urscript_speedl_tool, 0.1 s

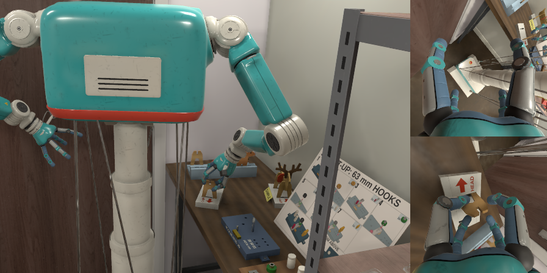R 50 659 1348, -51 85 15, -45 -41 79, 45, tips 0 -29 123, 29 0 123, 0 29 123, -29 0 123. L -482 574 1398, 66 70 26, 64 -71 28, 126, tips 0 73 123, 73 0 123, 0 -73 123, -73 0 123. Base. Camera 1519, 2 34 94, 100 -4 0

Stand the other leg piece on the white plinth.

speedl(in_tool([0.019, 0.049, -0.063, 0.12, -0.15, -0.01]), a=5) # right
rq_move(164) # right
set_thumb([0.000, 0.000, 0.000]) # right
set_index([0.000, 0.000, 0.000]) # right
set_middle([0.000, 0.000, 0.000]) # right
set_ring([0.000, 0.000, 0.000]) # right
speedl(in_tool([0.000, 0.000, 0.000, 0.00, 0.00, 0.00]), a=5) # left
rq_move(0) # left
set_thumb([0.000, 0.000, 0.000]) # left
set_index([0.000, 0.000, 0.000]) # left
set_middle([0.000, 0.000, 0.000]) # left
set_ring([0.000, 0.000, 0.000]) # left
set_base([0.000, 0.000, 0.00])
